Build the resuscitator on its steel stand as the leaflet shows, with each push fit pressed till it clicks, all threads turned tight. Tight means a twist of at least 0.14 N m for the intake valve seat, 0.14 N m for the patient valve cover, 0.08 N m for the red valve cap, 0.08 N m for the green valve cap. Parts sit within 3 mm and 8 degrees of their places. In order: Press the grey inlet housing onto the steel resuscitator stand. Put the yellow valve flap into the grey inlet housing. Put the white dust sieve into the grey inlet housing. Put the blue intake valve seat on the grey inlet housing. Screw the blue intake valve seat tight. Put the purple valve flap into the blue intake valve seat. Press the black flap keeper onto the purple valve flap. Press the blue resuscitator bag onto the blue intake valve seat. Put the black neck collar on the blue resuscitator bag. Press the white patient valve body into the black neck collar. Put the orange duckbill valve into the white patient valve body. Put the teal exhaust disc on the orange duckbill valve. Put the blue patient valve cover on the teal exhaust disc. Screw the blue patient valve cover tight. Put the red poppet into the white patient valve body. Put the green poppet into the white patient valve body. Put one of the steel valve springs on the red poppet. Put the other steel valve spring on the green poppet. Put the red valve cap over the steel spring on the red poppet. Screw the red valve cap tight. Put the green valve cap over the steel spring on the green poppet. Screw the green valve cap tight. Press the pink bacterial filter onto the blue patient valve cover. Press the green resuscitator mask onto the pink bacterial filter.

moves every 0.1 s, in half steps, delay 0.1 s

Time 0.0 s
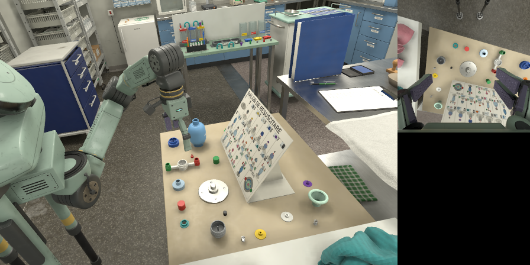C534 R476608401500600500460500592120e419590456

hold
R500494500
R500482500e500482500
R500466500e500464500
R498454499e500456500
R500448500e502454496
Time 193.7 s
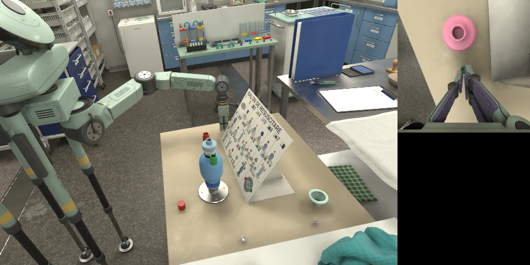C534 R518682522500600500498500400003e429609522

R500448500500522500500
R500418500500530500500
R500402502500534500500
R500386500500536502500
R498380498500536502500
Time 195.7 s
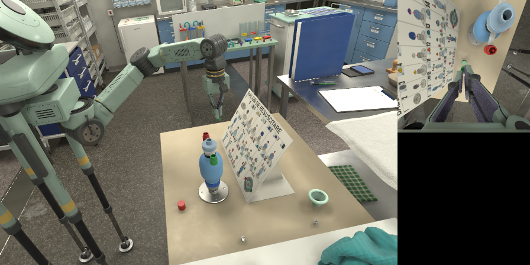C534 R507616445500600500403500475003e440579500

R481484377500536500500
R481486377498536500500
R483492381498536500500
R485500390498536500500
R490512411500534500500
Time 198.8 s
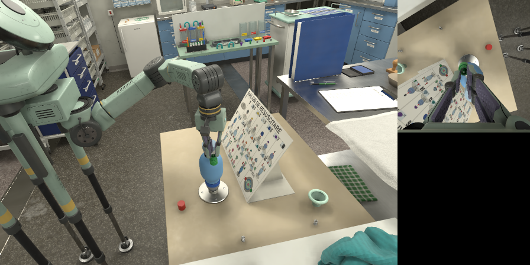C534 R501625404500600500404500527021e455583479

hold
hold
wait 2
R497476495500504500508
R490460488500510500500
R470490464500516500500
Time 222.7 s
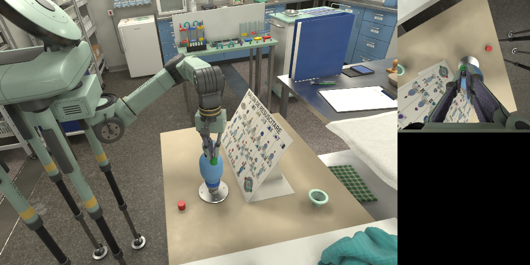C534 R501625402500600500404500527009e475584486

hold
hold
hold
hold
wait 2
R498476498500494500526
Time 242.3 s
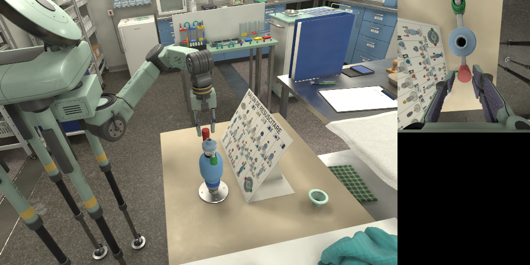C534 R496624435500600500404500472037e452580512

R500500500500384500500e506510501
R500500500500386500500e500502500
R500500500500384500500e500500500
R498500500502384500500e502502500
R498500500500384500500e500500500
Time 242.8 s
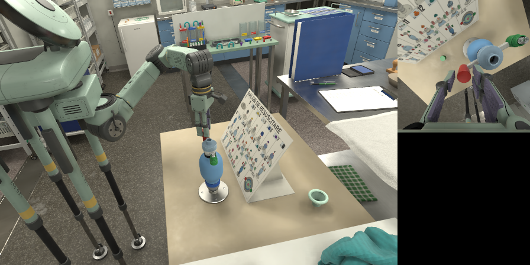C534 R496624435500600500470500404037e452581513

R500500500500384500500e498498500
R500500500500384500500e502502500
R500500500500384500500e502502500
R500500500500386500500e496494499
R500500500500386500500e498498498
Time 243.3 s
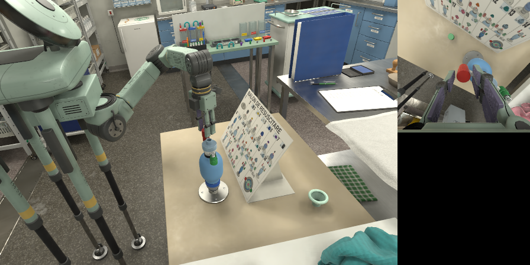C534 R496624435500600500579500439037e452580513

R500500500500392500500e492488497
R500500500500436500500
R500500500500476500500
hold
hold
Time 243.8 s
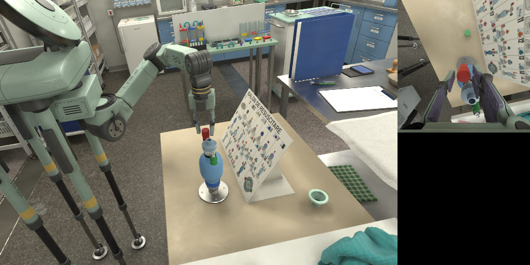C534 R496624435500600500599500487037e450578512

R500500500500502500486
hold
hold
hold
hold
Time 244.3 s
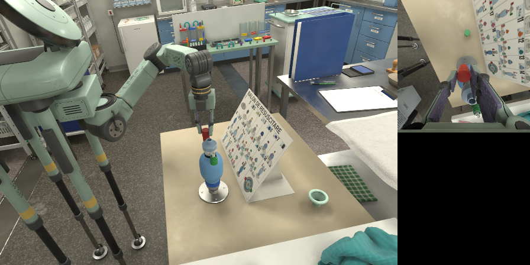C534 R496624435500600500599500486028e451578512

hold
R500500500500508500495
R500500500500548500500
R500500500500592500500
R500500500500610500500e536558502
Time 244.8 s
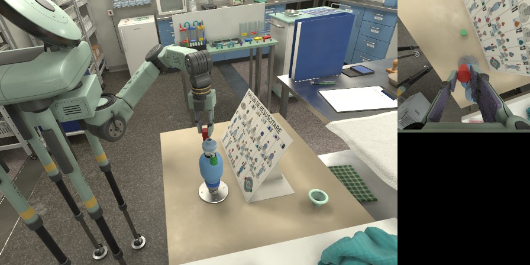C534 R495624435500600500592500461027e452580512

R500500500500614500500e526540501
R500500500500616500500e516524499
R500500500500618500500e504506499
R502500500500616500500e498498500
R502500500500614500500e500498498
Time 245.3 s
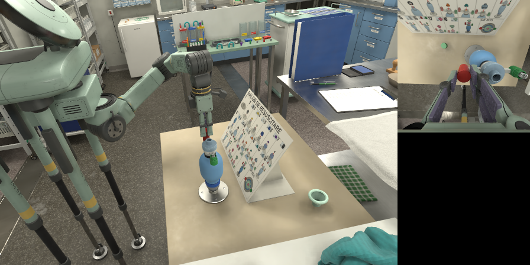C534 R496624435500600500508500400027e457589513

R500500500500614500500e498496500
R500500500500616500500e502502498
R500500500500618500500e504506499
R502500500500614500500e498496500
R500500500500614498500e496492499
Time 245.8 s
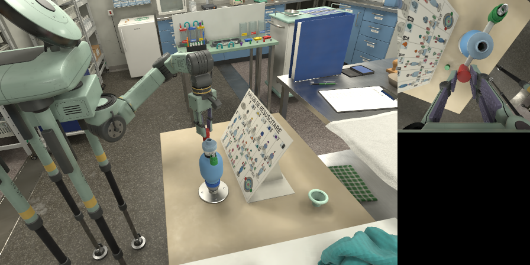C534 R496624435499600500415499448027e458590513

R500500500500614498500e502502500
R502500500500618500500e502500498
R502500498500614500500e502500498
R500500498500614498500e500500500
R500500498500616498500e496494501
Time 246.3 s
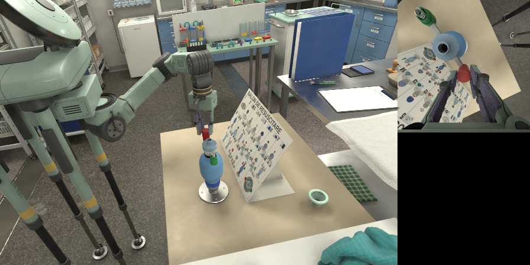C534 R496624435499600500414499551027e458589513

R500500500498616500500e496496501
R500500500498614500500e500504502
R500500500498614500500e500502500
R500498498500616500500e502502500
R500498498500618500500e502502500
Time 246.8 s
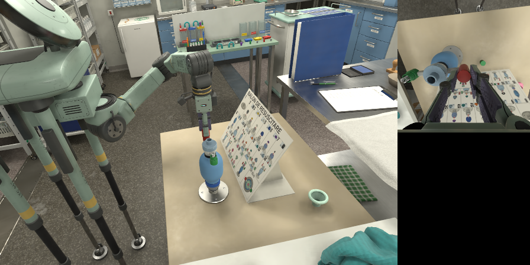C534 R496624435500600500506500600027e457589513

R500500500498608500500
R500500500498566500500
R500498500500522500500e502504500
hold
hold
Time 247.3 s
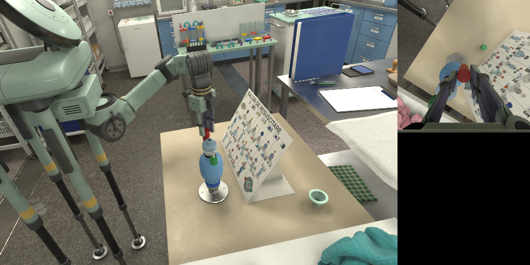C534 R496624435500600500564500577027e459592512

hold
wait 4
R500498500500500500510
hold
R500498500
hold
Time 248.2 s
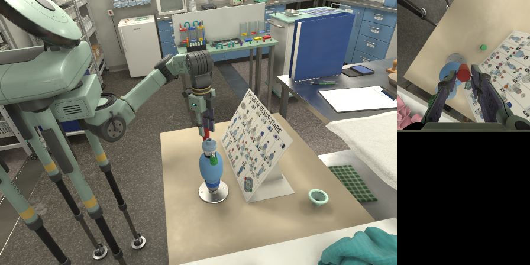C534 R496624435500600500564500577035e459592512

R500500500500474500500
R500500500500428500500
R500500500500398500500
R500500500500388500500e466444498
R502500500500386500500e478466500
